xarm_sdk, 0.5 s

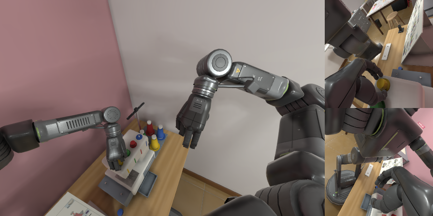R 233 -190 483, 0 0 -100, -64 77 1, 34, tips 15 22 125, 23 71 126, 7 71 125, -10 40 66, -21 39 59. L 354 89 272, 0 0 -100, 100 -6 0, 35, tips 15 -22 124, 24 -71 125, 6 -72 126, -10 -42 58, -22 -41 53. Base. Camera 73 -30 780, 72 -26 -64, -33 -94 0
right.set_servo_cartesian([232.7, -189.6, 483.0, 179.7, 0.0, -140.3])
right.set_gripper_position(299)
right.move_thumb(14.6, 22.0, 124.5)
right.move_index(23.4, 70.7, 125.6)
right.move_middle(6.9, 70.7, 125.1)
right.move_ring(-9.8, 40.1, 65.8)
right.move_little(-21.2, 39.4, 59.4)
left.set_servo_cartesian([353.6, 89.2, 271.9, -179.8, -0.2, 86.7])
left.set_gripper_position(307)
left.move_thumb(15.1, -21.7, 124.3)
left.move_index(24.1, -70.9, 125.5)
left.move_middle(6.3, -71.8, 125.7)
left.move_ring(-10.3, -41.8, 57.6)
left.move_little(-21.9, -40.8, 52.6)
base.move(0.0, 0.0, 0.0)

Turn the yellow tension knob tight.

right.set_servo_cartesian([232.1, -189.6, 482.8, 179.7, 0.0, -140.3])
right.move_thumb(14.5, 22.4, 124.5)
right.move_index(23.4, 70.7, 125.7)
right.move_middle(7.0, 70.2, 124.6)
right.move_ring(-9.7, 39.7, 65.3)
right.move_little(-21.0, 39.5, 59.3)
left.set_servo_cartesian([353.1, 90.6, 271.9, -180.1, -0.3, 147.1])
left.set_gripper_position(324)
left.move_thumb(15.3, -20.9, 124.3)
left.move_index(24.1, -72.3, 125.5)
left.move_middle(6.3, -73.5, 125.6)
left.move_ring(-10.2, -41.0, 64.0)
left.move_little(-21.6, -39.7, 58.1)
base.move(-0.1, -0.1, 0.0)
